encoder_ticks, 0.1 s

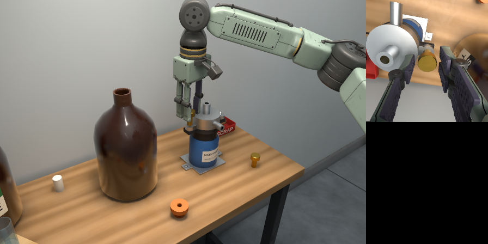R joints 19 104 -77 84 103 -104 41, 730 225 193, 0 0 -100, -44 90 0, 37. Torso joints 589. Base. Camera 50 493 584, 81 -30 -51, -33 -94 3
2270,3234,1171,2999,3221,865,2514,37,589,0,0,2048

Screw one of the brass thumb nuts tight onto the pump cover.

2273,3244,1159,3005,3229,878,2202,37,589,0,0,2048
